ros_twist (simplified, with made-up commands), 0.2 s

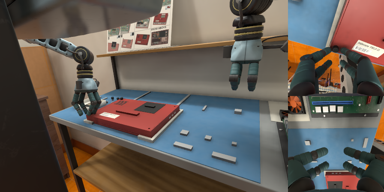R 370 -226 929, 0 0 -100, -100 0 0, 30, tips 19 -23 109, 19 23 109, -19 23 109, -19 -23 109. L 213 289 853, -23 -9 -97, 35 -94 0, 20, tips 18 18 131, 19 -19 131, -19 -18 131, -19 18 131. Base. Camera -114 -250 1073, 76 57 -30, 57 -81 -11

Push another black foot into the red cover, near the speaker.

right_twist: {linear: {x: 0.000, y: 0.000, z: 0.000}, angular: {x: 0.00, y: 0.00, z: 0.00}}
right_gripper: {position: 0.030}
right_thumb: {thumb_x: 0.000, thumb_y: 0.000, thumb_z: 0.000}
right_index: {index_x: 0.000, index_y: 0.000, index_z: 0.000}
right_middle: {middle_x: 0.000, middle_y: 0.000, middle_z: 0.000}
right_ring: {ring_x: 0.000, ring_y: 0.000, ring_z: 0.000}
left_twist: {linear: {x: 0.004, y: 0.000, z: 0.025}, angular: {x: 0.00, y: 0.00, z: 0.00}}
left_gripper: {position: 0.020}
left_thumb: {thumb_x: 0.000, thumb_y: 0.000, thumb_z: 0.000}
left_index: {index_x: 0.000, index_y: 0.000, index_z: 0.000}
left_middle: {middle_x: 0.000, middle_y: 0.000, middle_z: 0.000}
left_ring: {ring_x: 0.000, ring_y: 0.000, ring_z: 0.000}
cmd_vel: {linear: {x: 0.000, y: 0.000}, angular: {z: 0.00}}
